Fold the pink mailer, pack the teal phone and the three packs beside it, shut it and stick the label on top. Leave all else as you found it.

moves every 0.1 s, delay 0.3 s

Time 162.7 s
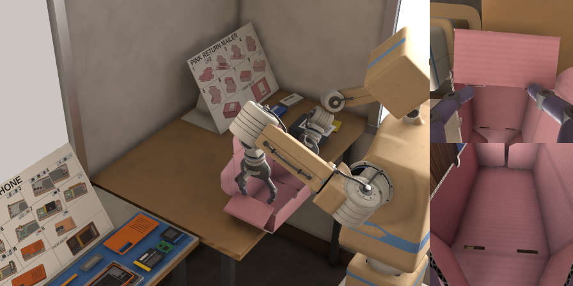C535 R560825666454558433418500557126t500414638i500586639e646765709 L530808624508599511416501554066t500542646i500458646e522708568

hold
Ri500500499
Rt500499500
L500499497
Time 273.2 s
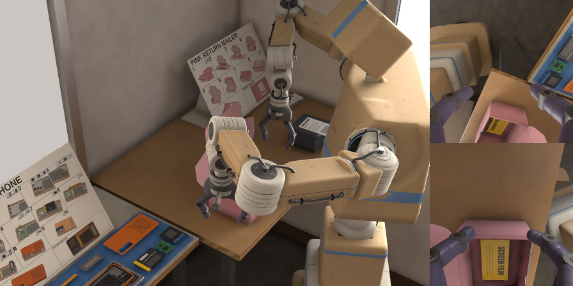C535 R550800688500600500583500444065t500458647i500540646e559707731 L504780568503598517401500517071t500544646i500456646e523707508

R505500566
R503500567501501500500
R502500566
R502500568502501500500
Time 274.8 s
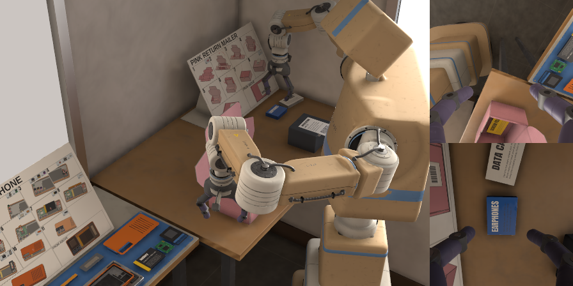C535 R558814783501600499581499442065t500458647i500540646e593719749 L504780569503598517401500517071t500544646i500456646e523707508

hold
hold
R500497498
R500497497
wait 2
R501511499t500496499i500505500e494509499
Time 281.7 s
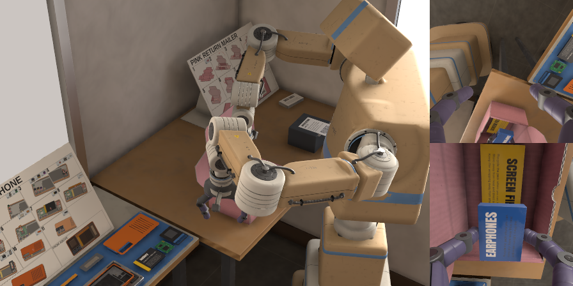C535 R518808645500600500583500444049t500467646i500532646e535713689 L504780568503598517401500517071t500544646i500456646e523707508

R502528501
R502520501
R501511501
R501503500
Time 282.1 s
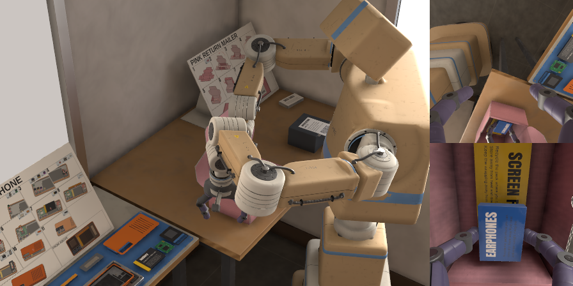C535 R519821645500600501583500444049t500467646i500532646e534721687 L504780568503598517401500517071t500544646i500456646e523707508

hold
hold
hold
hold
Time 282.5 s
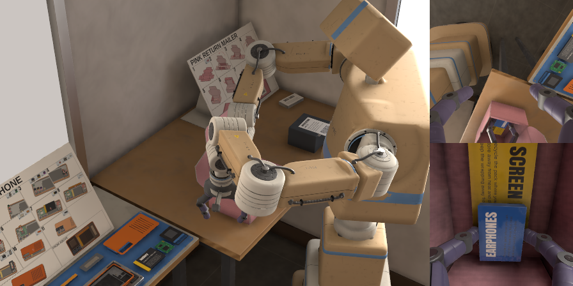C535 R519825645500600500583500444049t500467646i500532646e534725686 L504780568503598517401500517071t500544646i500456646e523707508

hold
R502499502
R502500503
R502499502
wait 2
Rt500509498i500486497
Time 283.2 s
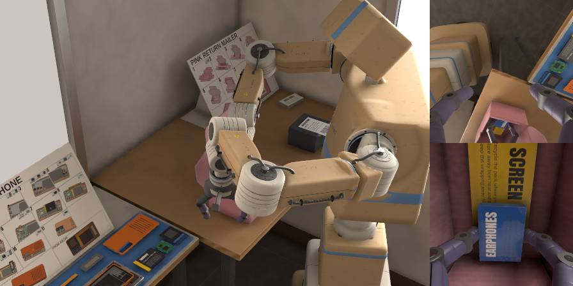C535 R519826645500600500583500444049t500467646i500532646e535725687 L504780568503598517401500517071t500544646i500456646e523707508

Rt500503499i500495499
Rt500499500i500501500
Rt500497500i500503500
Rt500496500i500505500
Rt500494500i500507500
Ri500505500
Rt500498500
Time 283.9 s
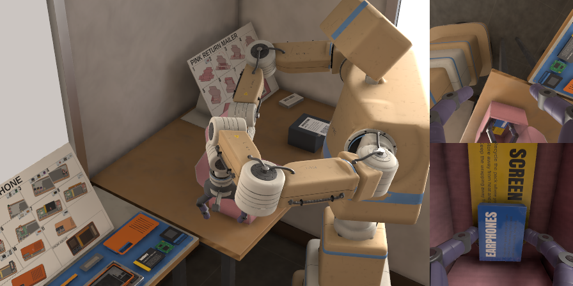C535 R519825645500600500583500444054t500464646i500535646e535725687 L504780568503598517401500517071t500544646i500456646e523707508

R501498501
R501486501
R502470500e499477502
R504454499
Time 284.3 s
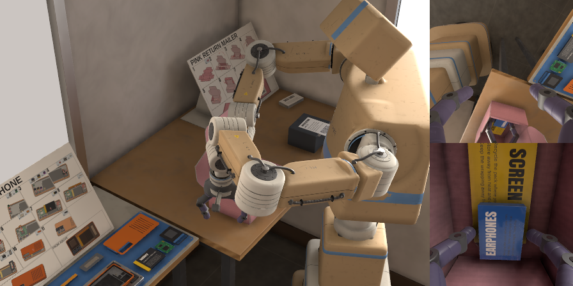C535 R519825645500600500583500444064t500459646i500540646e534725687 L504780568503598517401500517071t500544646i500456646e523707508

R508446499
R518456513500500499500
R529473530
R534487544
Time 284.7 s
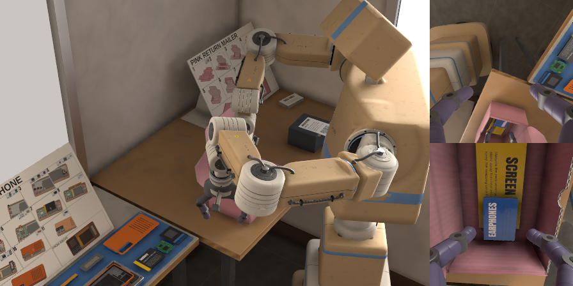C535 R520810645499600500583501444064t500460646i500540646e535716689 L504780568503598517401500517071t500544646i500456646e523707508

R535497552
R535500555e526499551
R535501554e532500551
R534501555e540503552
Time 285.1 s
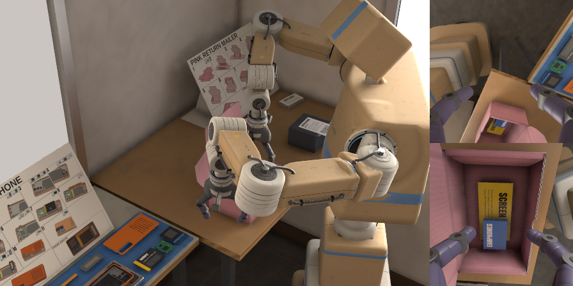C535 R530801656500600500583500445064t500460646i500540646e539708703 L504780568503598517401500517071t500544646i500456646e523707508

R531501556e548505551
R523501557
R514500560
R504499562
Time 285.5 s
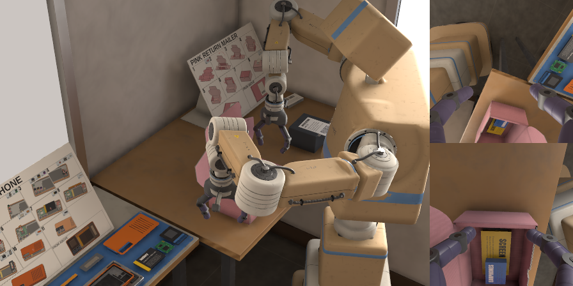C535 R546801683500600500583500445064t500460646i500540646e554708727 L504780568503598517401500517071t500544646i500456646e523707508

R496499562
R493499563
R493499564502501500500
R498499563504502499500
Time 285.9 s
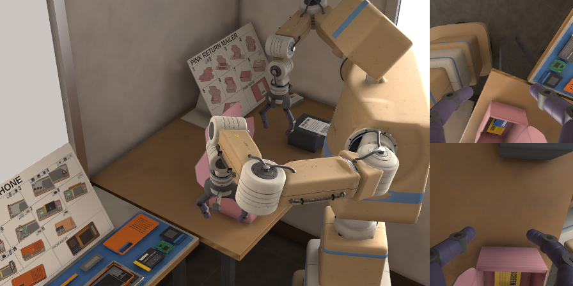C535 R551802710500600499583499445064t500460646i500540646e581712745 L504780569503598517401500517071t500544646i500456646e523707508

R505498563505503497500
R512498559506504497500
R518499558507505496500
R521499558507506495500
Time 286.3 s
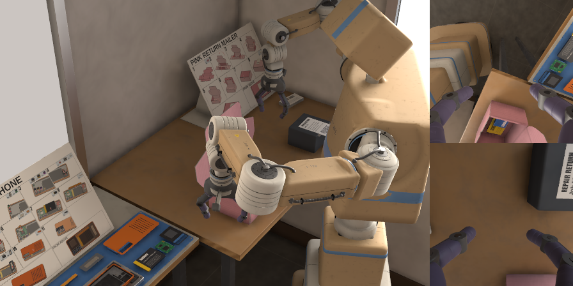C535 R549802738502600501582499443064t500460646i500540646e595715749 L504780569503598517401500517071t500544646i500456646e523707508

R523498559508506495500
R523498558508505495500e495497499 Le500500502
R523499558508506495500e488496499
R523497558508506495500e483497498
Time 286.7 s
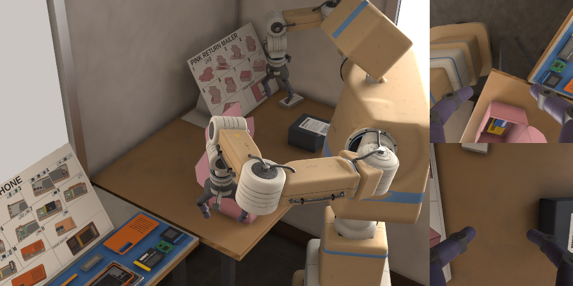C535 R558803764509599508578498437064t500460646i500540646e600717750 L504780569503598517401500517071t500544646i500456646e523707508

R523499557508505495500
R518508547507504496500
R512519535506503497500
R505522519
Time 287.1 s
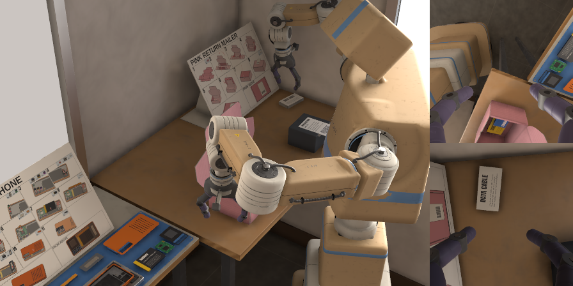C535 R569803790518597516572498430064t500460646i500540646e597716749 L504780569503598517401500517071t500544646i500456646e523707508

R501521506503500500500e486521496
R500513500502500500500e492515497
R501503498
hold
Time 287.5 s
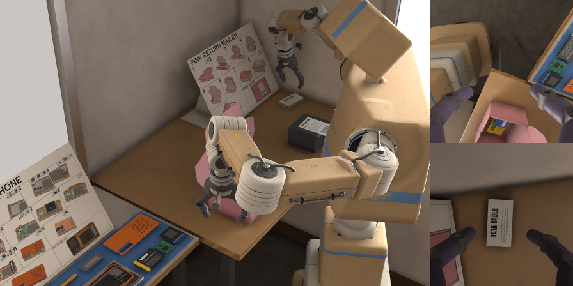C535 R573812803523595520569499428064t500460646i500540646e585722747 L504780569503598517401500517071t500544646i500456646e523707508

hold
hold
hold
R500498498
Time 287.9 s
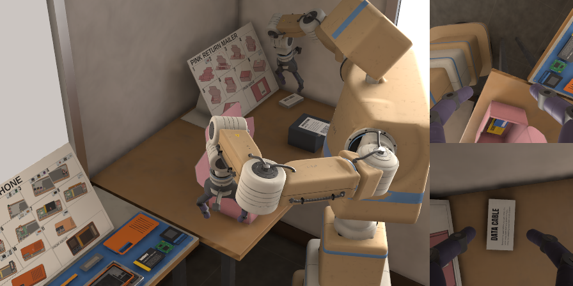C535 R573814803523595521569500428064t500460646i500540646e585725747 L504780569503598517401500517071t500544646i500456646e523707508

R500497496
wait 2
R501500498t500499500i500501500
R500511499500501500500t500497500i500503500
R499523499500502500500
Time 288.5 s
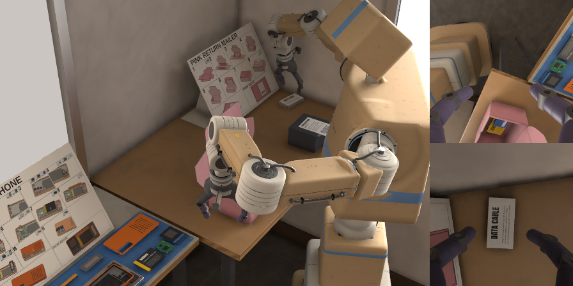C535 R573814802523595521569500428064t500460646i500540646e585725747 L504780569503598517401500517071t500544646i500456646e523707508

R498526498
R500523498
R501520499
R501516499
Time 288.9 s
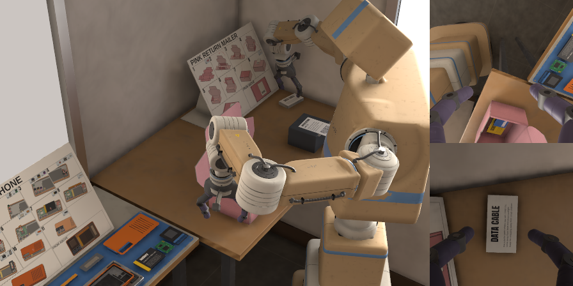C535 R572820802523595521568499427068t500457646i500542646e581730745 L504780569503598517401500517071t500544646i500456646e523707508

R501508498
hold
hold
hold
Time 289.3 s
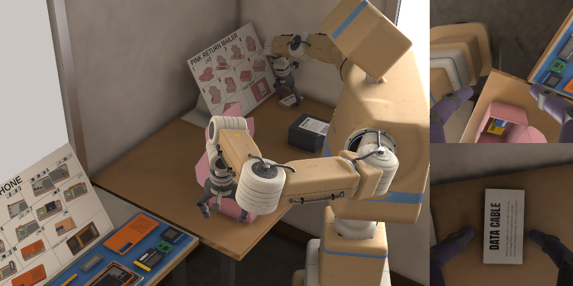C535 R572830802523595521568499426069t500457646i500543646e576741740 L504780569503598517401500517071t500544646i500456646e523707508

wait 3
R502497497
hold
hold
R502498498
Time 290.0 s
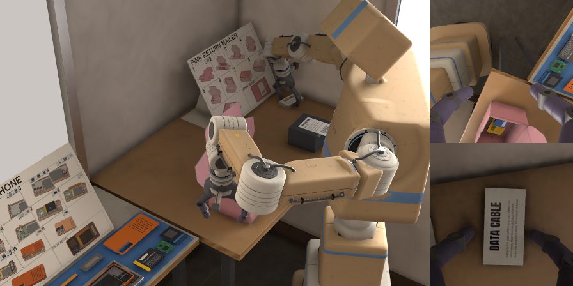C535 R572831803523595521568499426069t500457646i500543646e576742739 L504780569503598517401500517071t500544646i500456646e523707508

Rt500506500i500494500
Rt500512500i500488500
Rt500512500i500488500
Rt500512500i500488500
hold
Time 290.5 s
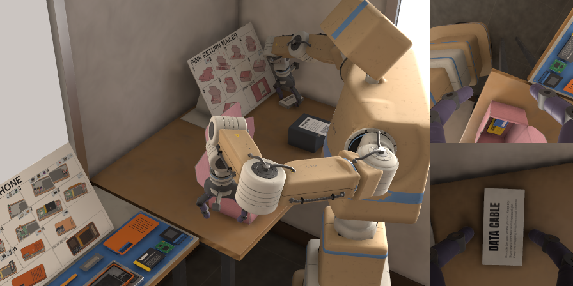C535 R572830802523595521568499426068t500457646i500542646e576741740 L504780569503598517401500517071t500544646i500456646e523707508

Rt500503499i500495499
Rt500506498i500488497
Rt500510497i500483495
Ri500484496
